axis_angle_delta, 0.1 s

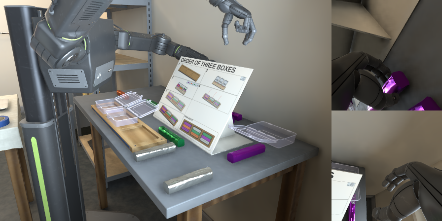R 556 -98 353, 0 0 -100, 100 0 0, 40, tips 12 13 105, 20 65 105, 5 65 105, -8 34 56, -18 33 50. L 543 241 25, 52 -20 -83, 69 67 27, 25, tips 13 -20 104, 20 -57 106, 6 -58 105, -9 -34 54, -18 -33 49. Base. Camera 423 -855 391, -9 94 -32, 100 9 -1

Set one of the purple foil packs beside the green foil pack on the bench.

right position: 0.0 0.0 0.0; gripper: 3.9; thumb: 0.0 -0.1 0.0; index: 0.0 0.0 0.0; middle: 0.0 -0.1 0.0; ring: 0.0 0.0 0.0; little: 0.0 0.0 0.0
left position: -0.1 -0.2 2.1; gripper: 0.9; thumb: 0.2 -1.6 -0.4; index: -0.1 0.9 -0.2; middle: -0.1 0.7 -0.2; ring: 0.0 0.0 -0.2; little: 0.1 0.0 -0.2
base: 0.0 0.0 0.0
